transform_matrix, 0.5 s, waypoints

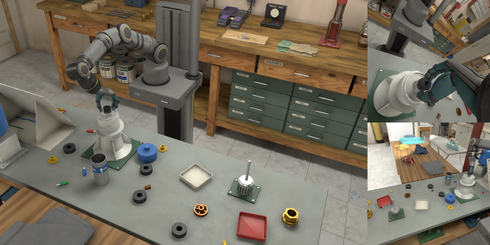R 502 25 230, 7 -5 -100, -82 57 -9, 38, tips 13 14 104, 20 64 105, 6 65 105. Base. Camera 1407 797 1014, -73 -34 -60, -44 90 2
matrix: -0.572 -0.817 0.072 0.502 -0.820 0.571 -0.046 0.025 -0.004 -0.085 -0.996 0.230; gripper: 0.038; thumb: 0.013 0.014 0.104; index: 0.020 0.064 0.105; middle: 0.006 0.065 0.105
base: 0.000 0.000 0.000

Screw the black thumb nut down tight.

matrix: -0.573 -0.817 0.072 0.502 -0.820 0.571 -0.048 0.025 -0.002 -0.086 -0.996 0.230; gripper: 0.025; thumb: 0.013 0.021 0.104; index: 0.020 0.058 0.105; middle: 0.005 0.056 0.106
